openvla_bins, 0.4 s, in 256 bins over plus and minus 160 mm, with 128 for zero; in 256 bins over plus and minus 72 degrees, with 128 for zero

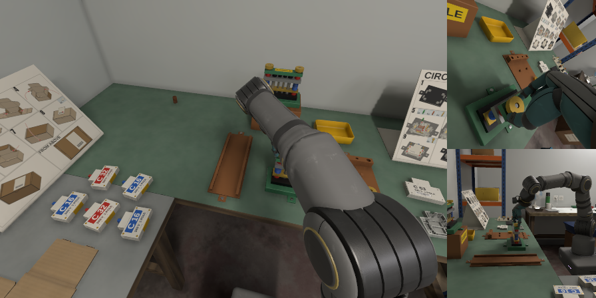R 165 10 590, -1 73 69, 99 -9 11, 13, tips 12 21 104, 13 56 105, 6 37 53. Base. Camera 1345, 0 -73 -69

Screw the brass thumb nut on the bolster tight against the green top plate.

127 128 129 128 161 159 1 128 128 128 128 128 128 128 128 128 128 128 128
